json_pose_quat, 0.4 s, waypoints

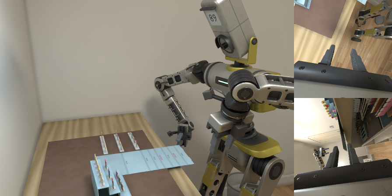R 215 -186 9, 73 69 0, 0 0 -100, 25. L 382 300 254, -7 -35 -94, -100 1 7, 44. Base. Camera 856 816 605, -41 -86 -29, -90 43 -2
{"right": {"position": [0.215, -0.186, 0.009], "rotation": [0.650, -0.649, 0.279, -0.279], "gripper": 0.025}, "left": {"position": [0.382, 0.300, 0.254], "rotation": [0.150, 0.698, -0.693, 0.100], "gripper": 0.044}, "base": [0.000, 0.000, 0.000]}

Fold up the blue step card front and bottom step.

{"right": {"position": [0.250, -0.152, 0.009], "rotation": [0.650, -0.650, 0.279, -0.278]}, "left": {"rotation": [0.149, 0.699, -0.693, 0.099]}}
